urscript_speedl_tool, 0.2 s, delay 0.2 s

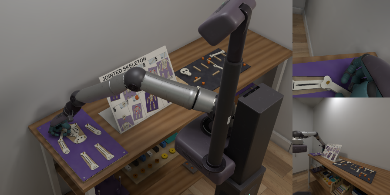R -405 1348 1234, 5 99 -13, -100 5 1, 9, tips 18 29 107, 18 64 108, 6 43 72, -10 40 62, -22 39 55. Base. Camera 1364, 0 66 75, 100 0 0

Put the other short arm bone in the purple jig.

speedl(in_tool([0.005, -0.004, -0.046, 0.00, 0.00, 0.00]), a=5)
rq_move(230)
set_thumb([0.000, 0.000, 0.000])
set_index([0.000, 0.000, 0.000])
set_middle([0.000, 0.000, 0.000])
set_ring([0.000, 0.000, 0.006])
set_little([-0.002, -0.001, 0.008])
set_base([0.000, 0.000, 0.00])
